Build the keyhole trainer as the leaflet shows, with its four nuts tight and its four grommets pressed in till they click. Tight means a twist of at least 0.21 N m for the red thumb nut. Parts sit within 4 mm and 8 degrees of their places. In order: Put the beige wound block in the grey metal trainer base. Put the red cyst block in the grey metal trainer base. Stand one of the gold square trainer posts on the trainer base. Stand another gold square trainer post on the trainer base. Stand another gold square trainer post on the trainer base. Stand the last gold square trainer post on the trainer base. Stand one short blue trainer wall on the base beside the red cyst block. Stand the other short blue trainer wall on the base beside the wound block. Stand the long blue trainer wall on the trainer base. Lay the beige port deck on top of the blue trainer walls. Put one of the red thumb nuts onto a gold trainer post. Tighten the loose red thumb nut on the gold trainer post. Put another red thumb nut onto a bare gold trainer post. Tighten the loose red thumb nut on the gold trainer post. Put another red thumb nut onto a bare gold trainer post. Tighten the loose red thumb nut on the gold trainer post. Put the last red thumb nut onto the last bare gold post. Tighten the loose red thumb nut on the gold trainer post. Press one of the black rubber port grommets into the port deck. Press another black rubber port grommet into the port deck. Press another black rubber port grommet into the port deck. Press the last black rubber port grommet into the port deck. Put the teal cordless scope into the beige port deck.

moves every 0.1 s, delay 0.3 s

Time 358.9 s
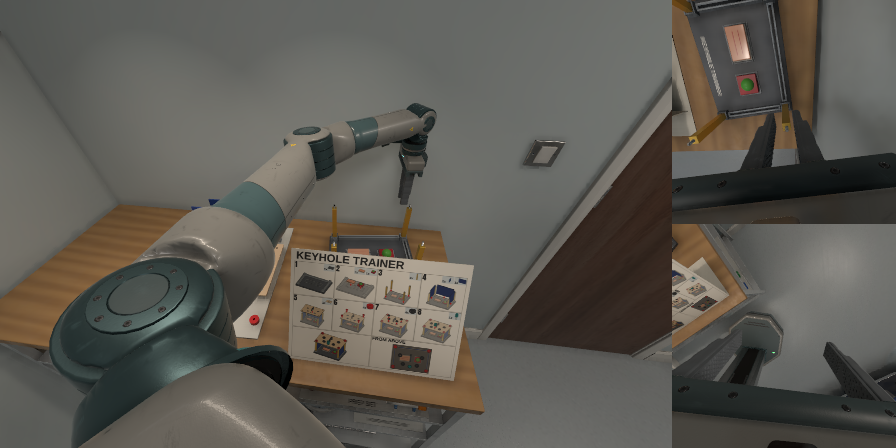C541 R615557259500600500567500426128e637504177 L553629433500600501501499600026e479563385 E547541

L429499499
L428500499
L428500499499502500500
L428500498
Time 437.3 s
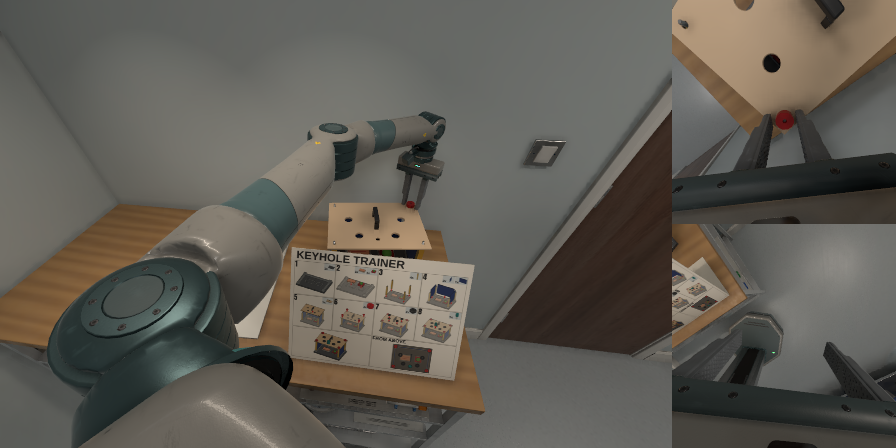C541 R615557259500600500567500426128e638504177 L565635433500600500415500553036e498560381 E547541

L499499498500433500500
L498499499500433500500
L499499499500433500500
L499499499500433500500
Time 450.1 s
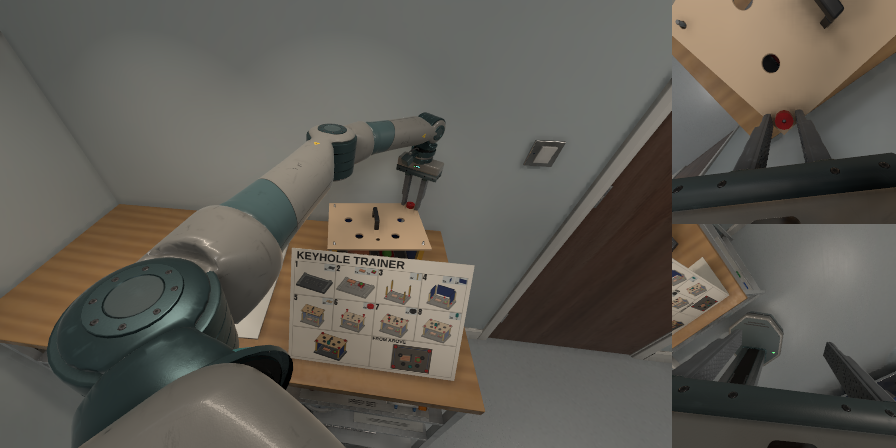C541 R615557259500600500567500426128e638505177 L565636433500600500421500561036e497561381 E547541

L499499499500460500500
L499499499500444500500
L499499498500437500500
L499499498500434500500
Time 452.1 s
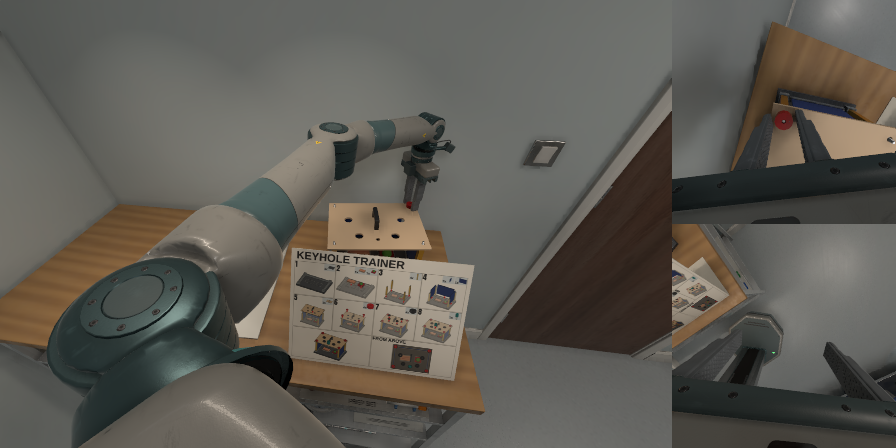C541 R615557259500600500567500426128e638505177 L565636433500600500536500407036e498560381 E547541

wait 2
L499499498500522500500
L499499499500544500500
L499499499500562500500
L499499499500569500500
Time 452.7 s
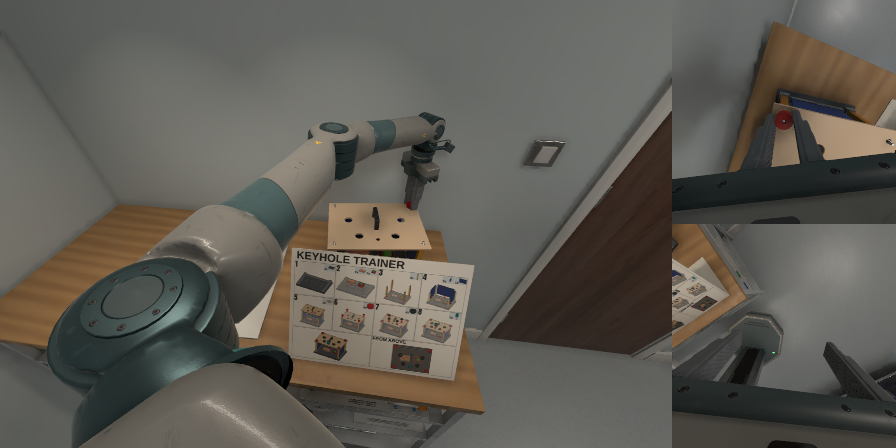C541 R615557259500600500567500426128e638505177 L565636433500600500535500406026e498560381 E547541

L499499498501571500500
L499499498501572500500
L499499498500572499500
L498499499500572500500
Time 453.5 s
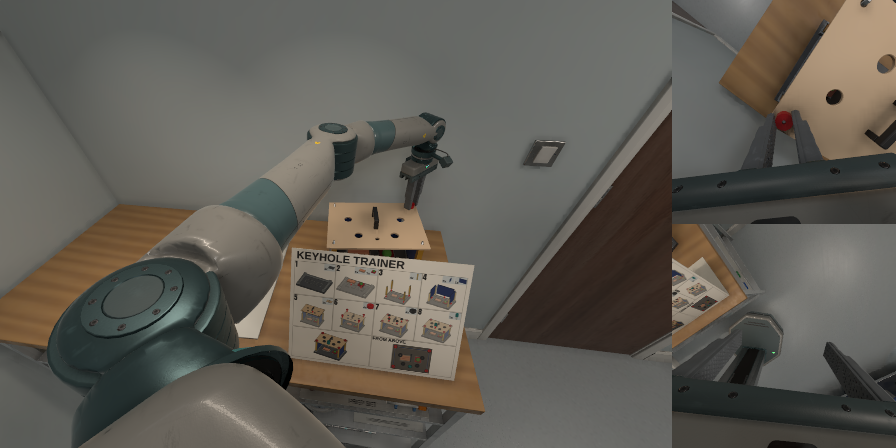C541 R615557259500600500567500426128e638505177 L565636433500600500413500452025e497560381 E547541

L499498498500552500500
L499498498500530500500
hold
L500499499500505500500
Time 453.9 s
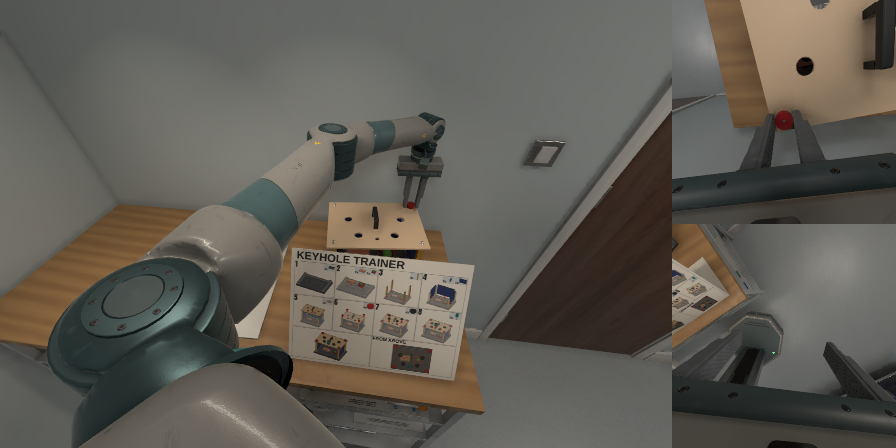C541 R615557259500600500567500426128e638505177 L565636433500600500403500526027e497560381 E547541

hold
hold
hold
L499499498500501500511
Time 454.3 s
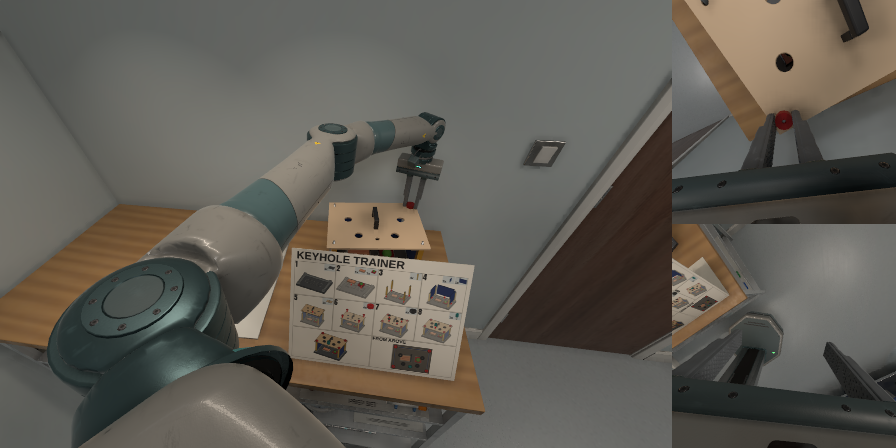C541 R615557259500600500567500426128e638505177 L565636433500600500409500542025e498560381 E547541

hold
hold
L499498499
hold
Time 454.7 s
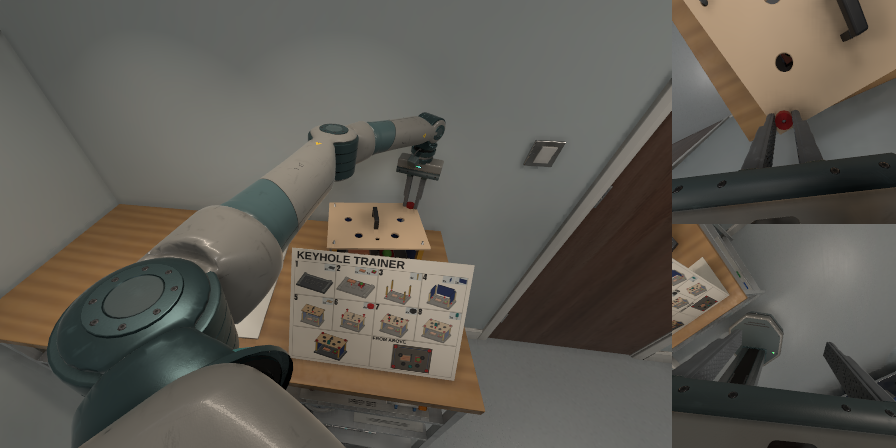C541 R616557259500600500567500426128e638505177 L565636433500600500410500543036e498561381 E547541

hold
hold
L499499498
hold
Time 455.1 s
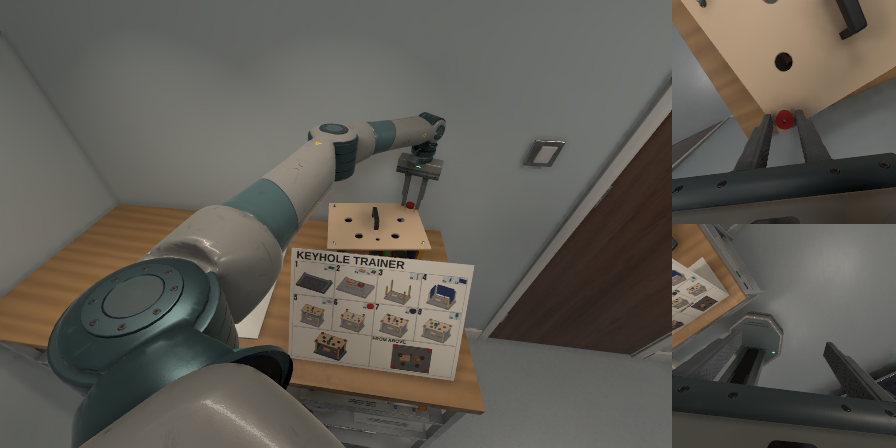C541 R615557259500600500567500426128e638505177 L565636433500600500410500543036e498560381 E547541

hold
hold
L499499499500500500464
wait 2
L499499498
L499499498500504500500
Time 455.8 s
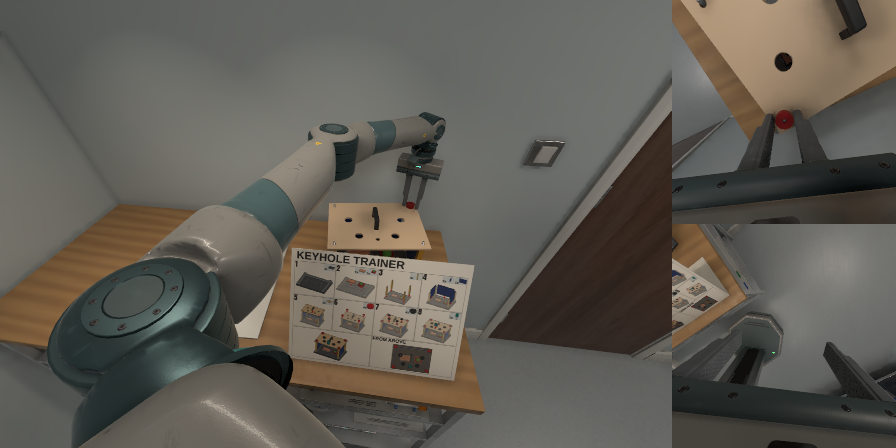C541 R615557259500600500567500426128e638505177 L565636434500600500410500543025e498560381 E547541

L499499498500510500500
L499499498500512500500
L499499498500511499500
hold
hold
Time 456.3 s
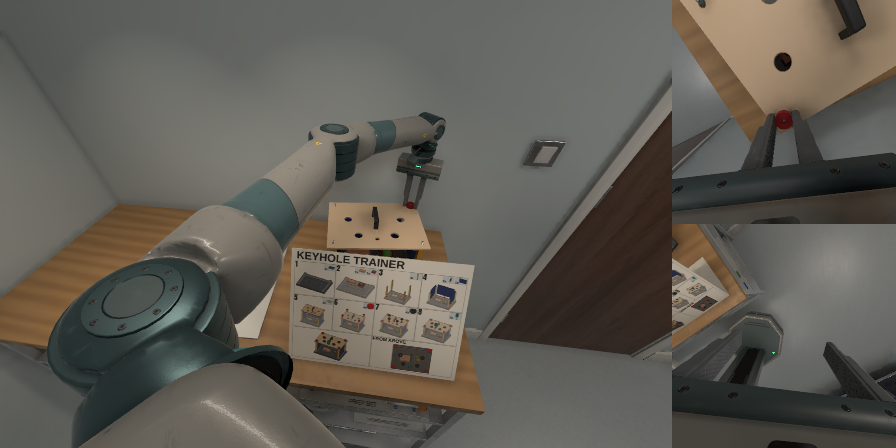C541 R616557259500600500567500426128e638505177 L565636434499600500412500547025e498560380 E547541

hold
hold
L499499498500502500511
hold
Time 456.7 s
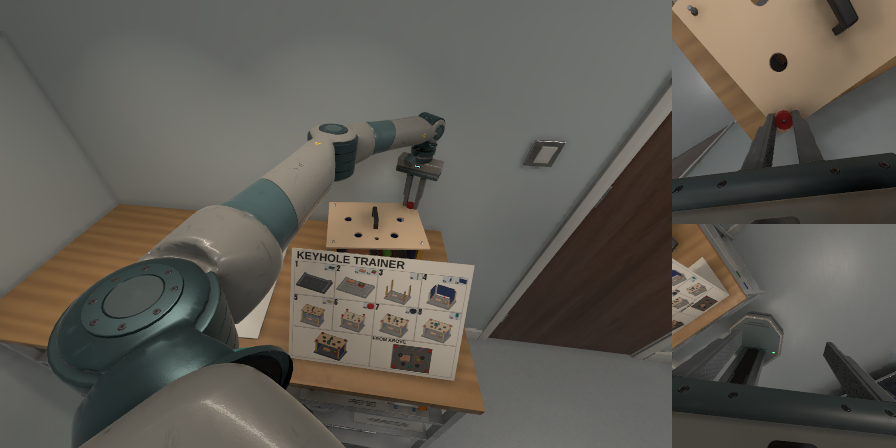C541 R615557259500600500567500426128e638505177 L565636433500600500415500552025e498561381 E547541

hold
hold
hold
hold
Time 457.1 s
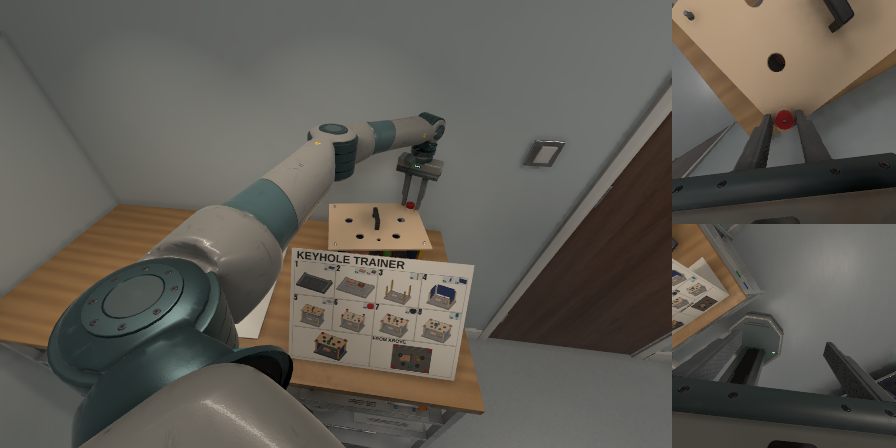C541 R615557259500600500567500426128e638505177 L565636433500600500415500553036e498561381 E547541

L499488499
L497478498
L488467495501498500500
L475463492500495500500
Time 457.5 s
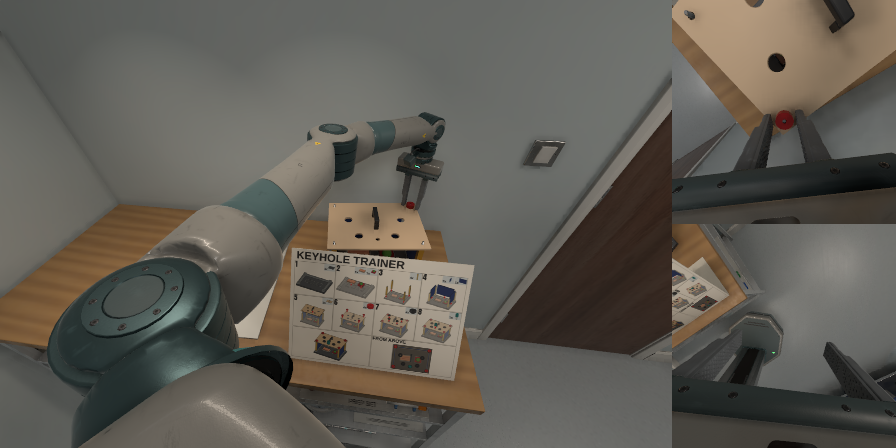C541 R615557259500600500567500426128e638505177 L565636433500600500416500554036e498560381 E547541

L458466488500488500500
L444473485500481500500
L434484482500473500500
L429492480499467499504
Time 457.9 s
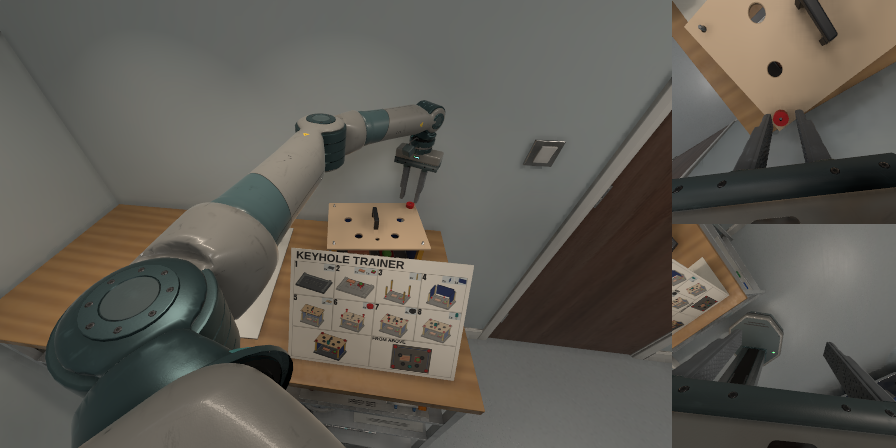C541 R615557258500600500567500426128e637505177 L559625432500600500413500549036e487555384 E547541

Re501501502 L428499479499462499500e423498501
L427503479499460500500
L428507479499459500500
L428509479498459500500
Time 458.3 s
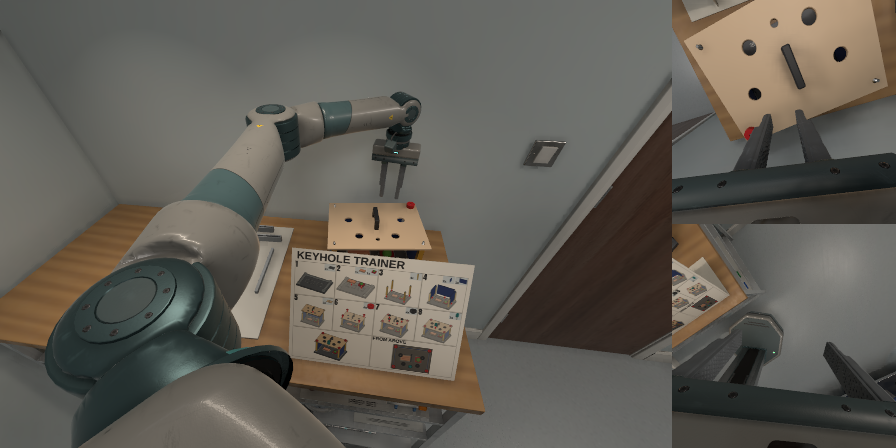C541 R616557259500600500567500426128e638505177 L538621427501600501402500519036e461553387 E547541

L428511479498459500500
L428512479499459500500
L428513480499459500500
L428513480499459500500
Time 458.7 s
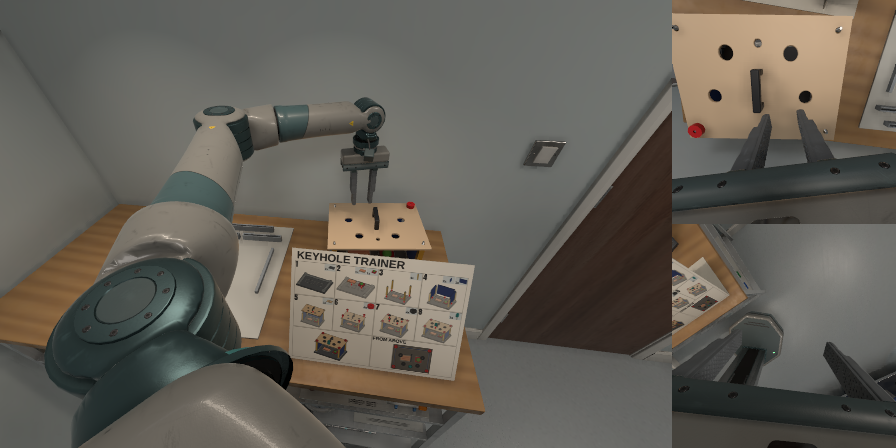C541 R616557259500600500567500426128e638505177 L516624421501600501403501474040e438554384 E547541

L429513480499459500500
L429514479499459500500
L430515480500459500500
L430515480500459500500
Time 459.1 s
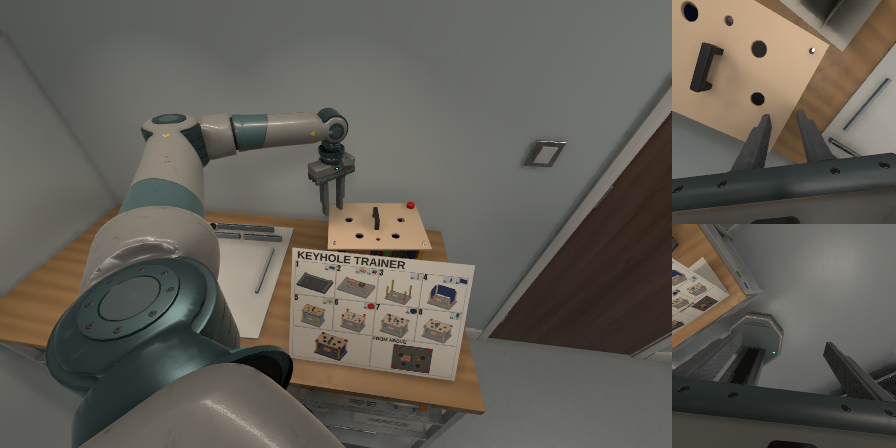C541 R616557259500600500567500426128e638505178 L493629415501600501425501434040e416555376 E547541

L431516480500459500500
L431516480499459500500
Re500500503 L431516480499459500500e455497459
L430517480499459500500e457498458
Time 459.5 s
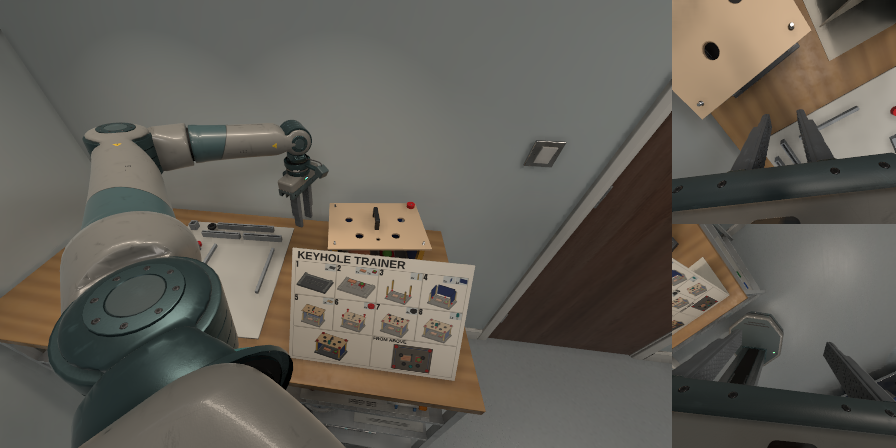C541 R616557259500600500567500426128e638505178 L471634409501600501462501408040e398555365 E547541

L431517480500459500500e460497457
L431518480500460500500e462496456
L431517480500460500500e466495456
L431518480500459500500e469497457
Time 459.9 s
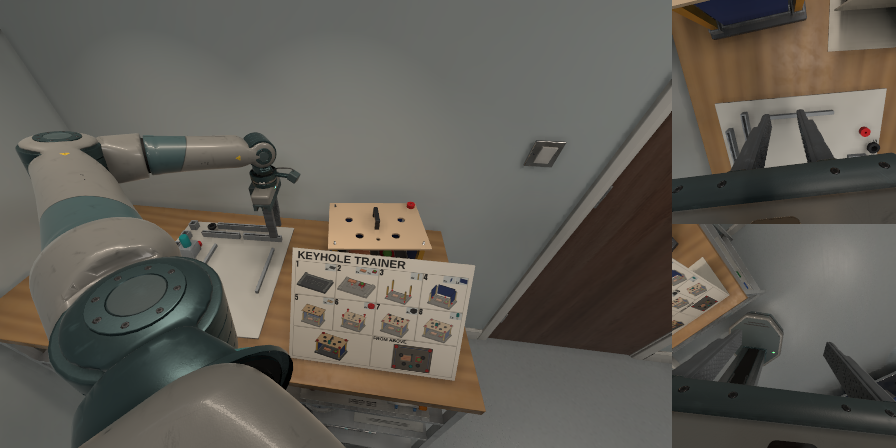C541 R616557259500600500567500426128e638505178 L448640404500600501507500400040e383553351 E547541

L431518480500459500500
L431518480500459500500
L431518480500460500500
L431519480500460500500e480499461
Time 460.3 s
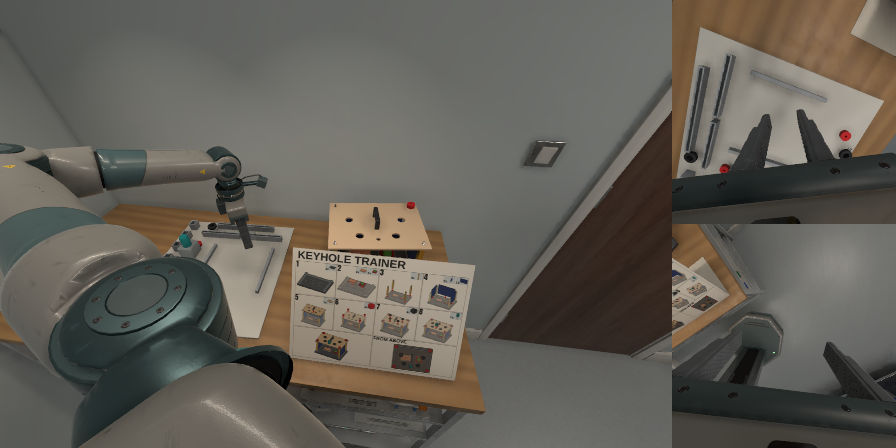C541 R616557259500600500567500426128e639505178 L426646398500600500550500413040e373552337 E547541

L431519480500459500500e483500463
Re500502501 L431519480500459500500e485502465
L431519480500459501500e487503468
L431519481500460501500e489505471
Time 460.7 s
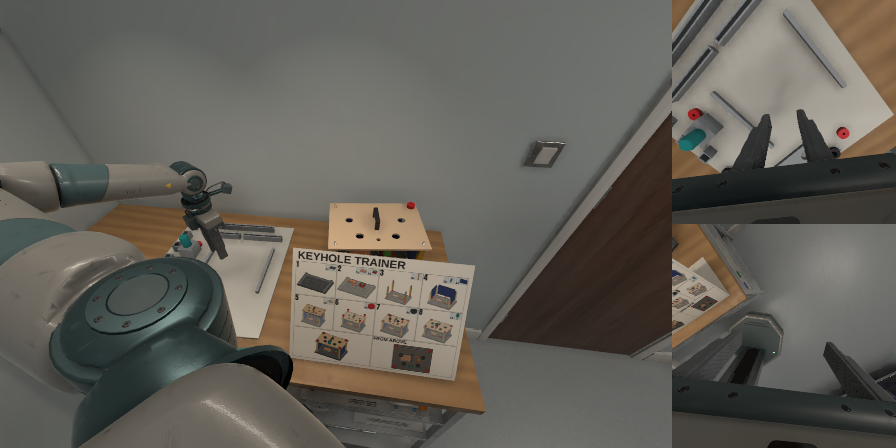C541 R616557259500600500567500426128e639505178 L404653392501600500583500444040e366551324 E547541

L431520481500462501500e490506472
L431520481501466500500e491507475
L431519480501472500500e493510476
Re500502501 L432519480501479500500e494512480
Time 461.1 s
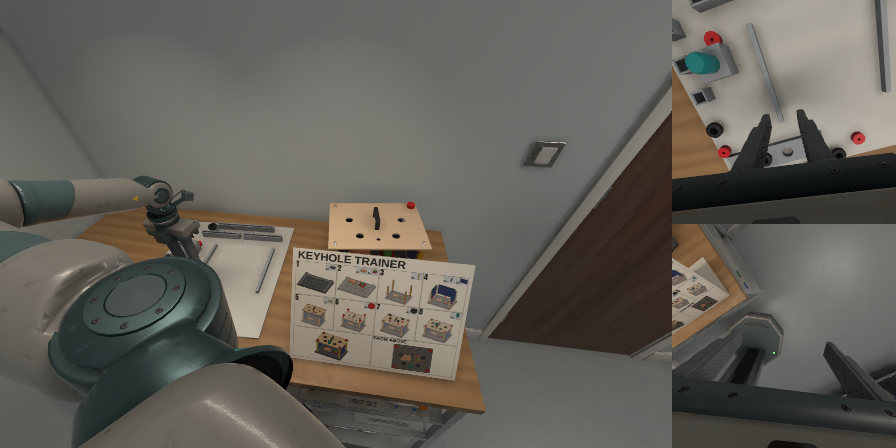C541 R616557259500600500567500426128e639505178 L383659387500600500599500485040e362553314 E547541

L433519481500487501500e496515483
L437518482500493501500
L447515485
L459512487
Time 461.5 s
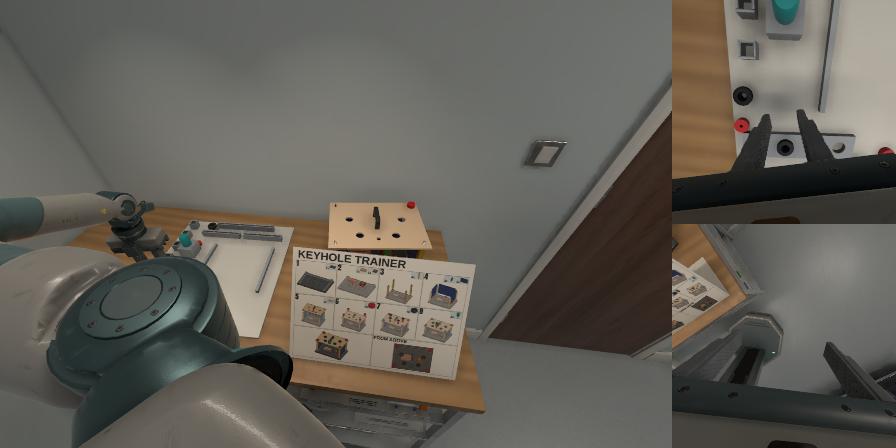C541 R616556259500600500567500426128e639505178 L361665381501600500599499512040e360556307 E547541

L475507491
L487503495
hold
hold
